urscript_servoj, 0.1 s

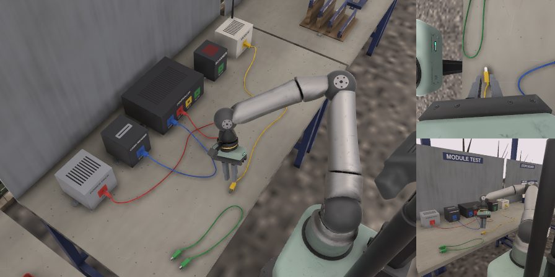R joints 65 61 83 118 -40 73 -55, 405 8 57, -31 28 -91, 95 12 -29, 19. Torso joints 449. Camera 73 654 1217, 34 -51 -79, -83 -56 1
servoj([1.1310, 1.0611, 1.4510, 2.0617, -0.7009, 1.2786, -0.9604])
rq_move(212)
set_torso([0.449])

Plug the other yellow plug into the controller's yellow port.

servoj([1.1006, 1.0762, 1.4219, 2.0337, -0.6943, 1.3081, -0.9674])
